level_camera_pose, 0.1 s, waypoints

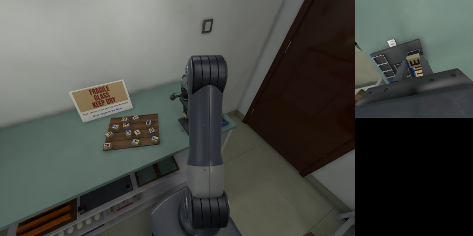R 57 601 602, 0 100 0, -44 0 90, 34. Base. Head -26 47. Camera 1522, 0 73 68, 100 0 0
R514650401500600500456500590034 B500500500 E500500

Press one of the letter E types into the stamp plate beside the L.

R514653401500600500457500590024 E501500
